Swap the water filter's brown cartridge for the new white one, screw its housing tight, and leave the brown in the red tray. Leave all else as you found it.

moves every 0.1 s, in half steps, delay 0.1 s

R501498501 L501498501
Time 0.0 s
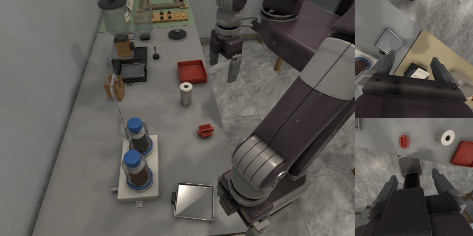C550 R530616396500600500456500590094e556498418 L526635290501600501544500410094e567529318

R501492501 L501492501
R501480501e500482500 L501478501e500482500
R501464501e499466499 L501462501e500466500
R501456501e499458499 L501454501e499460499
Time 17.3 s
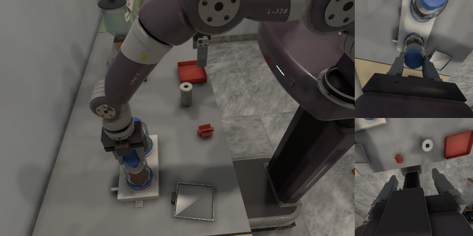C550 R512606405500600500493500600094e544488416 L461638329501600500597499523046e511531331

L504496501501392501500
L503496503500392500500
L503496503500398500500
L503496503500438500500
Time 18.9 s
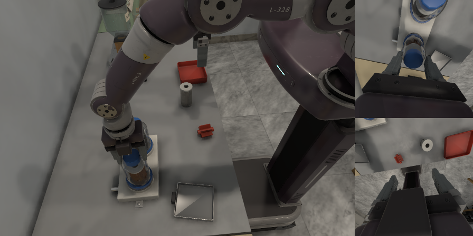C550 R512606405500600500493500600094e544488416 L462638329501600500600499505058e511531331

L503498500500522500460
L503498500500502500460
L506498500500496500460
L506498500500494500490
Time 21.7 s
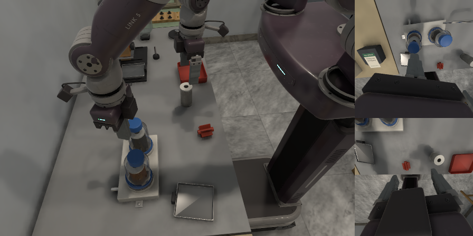C550 R501613389493600499474499597088e538495407 L462609328500600500523500597000e519512331

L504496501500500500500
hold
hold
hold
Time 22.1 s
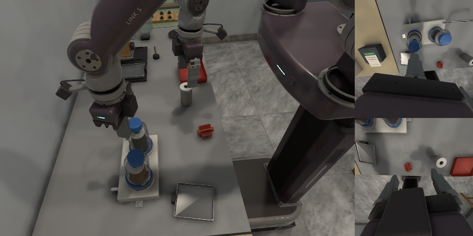C550 R501613388493600498473500596088e537496406 L463608328500600500523500597000e520510331

L503516500500500503540
L506536500502500507540
L511564500503500511540
L514582499505500513534
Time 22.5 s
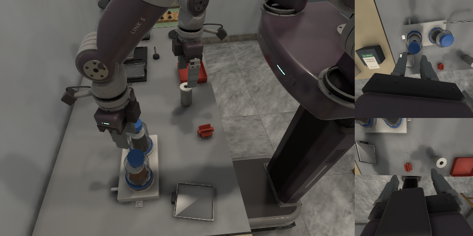C550 R501613388493600498473500596088e537496406 L463614328497600501523500597045e519511331

L511572500503498511500
L508548500502498507500
L506522500500500506500
L504506501
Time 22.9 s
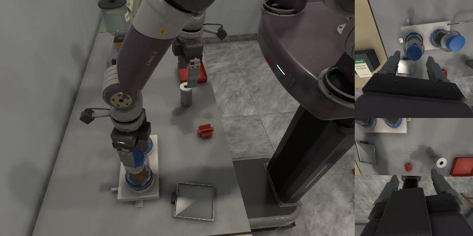C550 R501613388493600498473500596088e537496406 L465628328491600503522499597070e517517330

hold
L501496501500500500500
hold
hold
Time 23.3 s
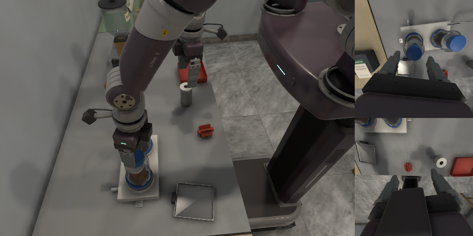C550 R501613388493600498473500596088e537496406 L465628328490599503522499597070e517518329

L501508501
L500518503
L497528503
L496534502501500501500
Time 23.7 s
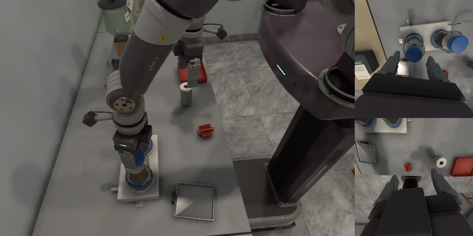C550 R501613388493600498473500596088e537496406 L465630328490599503522499597070e516519329

L496530502
L499522501
L501510501
hold
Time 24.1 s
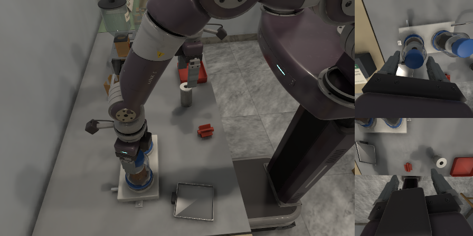C550 R501613388493600498473500596088e537496406 L464637328490599504522499597070e514525329

hold
hold
L501498501500502500460
L501500501500502500460
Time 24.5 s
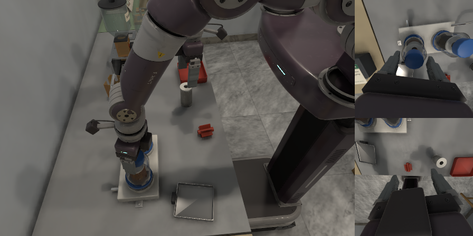C550 R501613388493600498473500596088e537496406 L464637328490599504522499597070e514525329

L501500501500500500460
L503500500500500500490
L503500500500500500490
L503500500500500500490
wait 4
R503498500500500500486 L496492504498500493500
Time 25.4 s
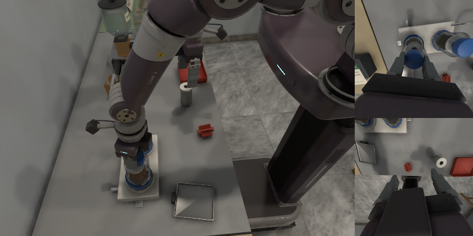C550 R501613388493600498473500596088e537496406 L464637328490599504523499597046e514525329

L490484505494502486500
L487476505494502486500
L492468506497500489500
L499444504498500493500
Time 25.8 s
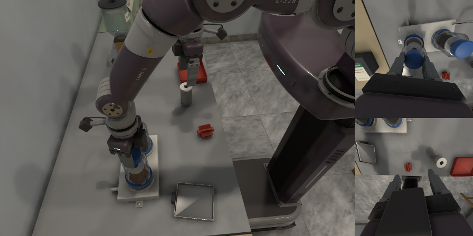C550 R501613388493600498473500596074e537496406 L462635329498600501524499597046e512527331

R501500499 L501420501
R494504489500496503500 L503402500
R485508475499492504500 L503398500
R470518450497486506500 L511414494500498500500
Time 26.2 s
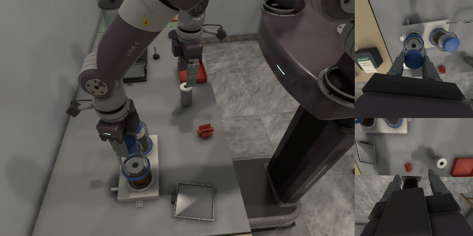C550 R500614387492600498472500596074e536496405 L461619329500600500524500597046e516518331

R456526429496480510500 L522438482500496500500
R450532418495478512500 L544466462500490500500
R447532413493480513500 L566484447499486499500
R447532413493480513500 L580494438499482499500
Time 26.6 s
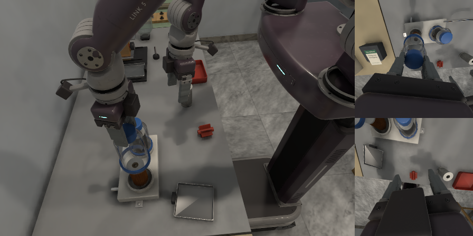C550 R491619374487599494460500591074e531504397 L466606325500600500520500598046e523507329

R447530413493480513500 L587496433501480499500
R447530413492482512500 L585498432501478499500
R447532413492482512500 L580498438499478499500
R447534416491482513500 L561498453499482499500
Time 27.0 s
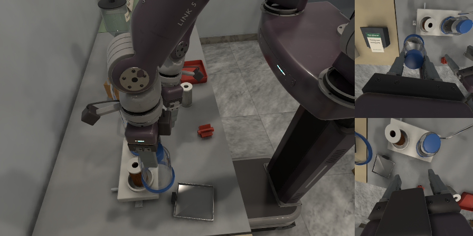C550 R481626357481598489448499586074e526516388 L481605313500600501508499600046e532499322

R446536417489484512500 L540498472499488499500
R451540427490486510500 L522498488
R458544439492488509500
R473540461
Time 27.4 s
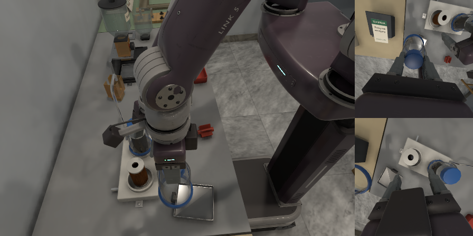C550 R468635337476595481437500578074e522532380 L492605303500600500496500600046e537496318

R487530479
R496516493
hold
hold
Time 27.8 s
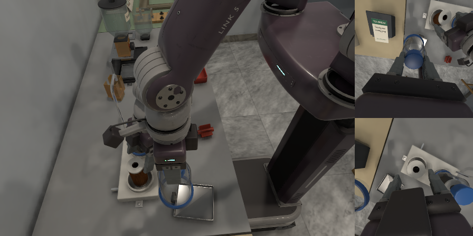C550 R464642331474594479435500576074e520543378 L492605303500600500497500600046e537496318

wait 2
R501498501
hold
L502498504
hold
